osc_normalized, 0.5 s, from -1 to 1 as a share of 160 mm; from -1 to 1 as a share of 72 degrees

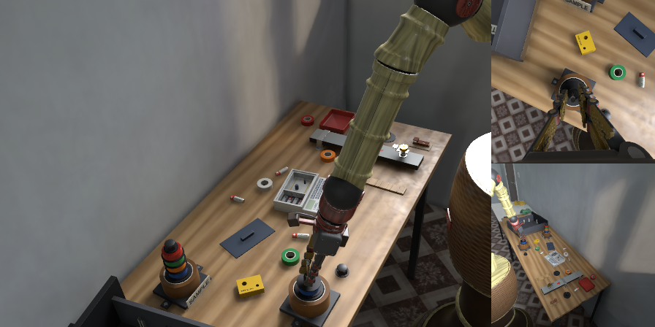R 563 255 117, 28 2 -96, 5 -100 0, 22. Base. Camera 489 1043 1082, 19 -77 -61, -98 -15 -11

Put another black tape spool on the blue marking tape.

[0.000, 0.002, -0.001, 0.000, 0.000, 0.000, 0.42, 0.000, 0.000, 0.000]
